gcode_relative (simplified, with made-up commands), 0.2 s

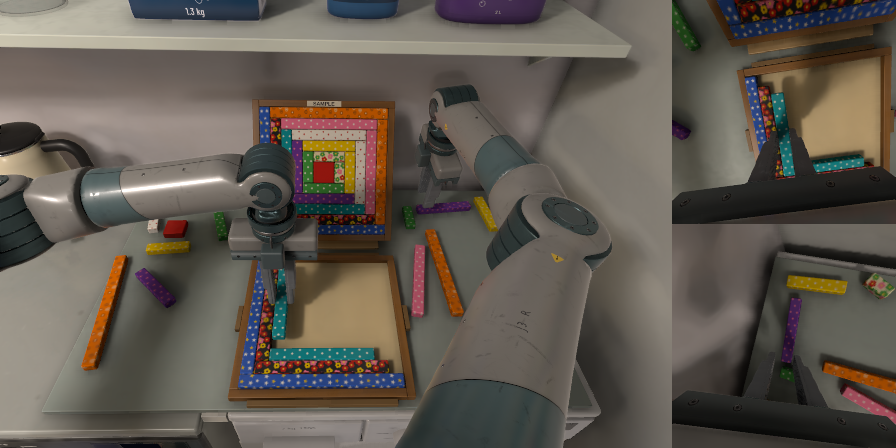R 821 -473 916, 23 -3 -97, -97 -13 -23, 33. L 540 -165 919, 0 0 -100, 1 -100 0, 21. Base. Camera 129 -243 1492, 72 -2 -70, -1 -100 2

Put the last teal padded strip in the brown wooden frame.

T1 G91 G1 X0.5 Y-1.2 Z-14.5
T2 G91 G1 X-1.9 Y-0.1 Z-13.2 A0.0 B0.0 C0.0 S10.4
